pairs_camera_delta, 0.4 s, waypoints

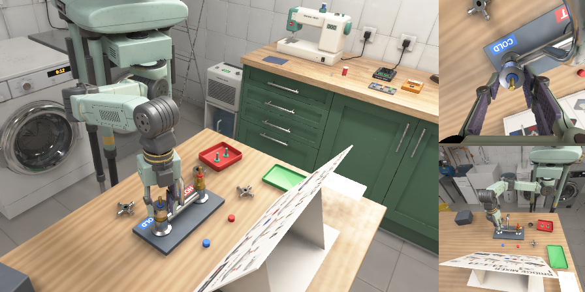R -139 145 803, -6 83 56, 89 -21 41, 38. Base. Camera 681, 6 -82 -56

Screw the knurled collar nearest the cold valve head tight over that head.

position x=-1 y=+6 z=+4 grip=-4 | base forward=+0 left=+0 turn_left=+0.0
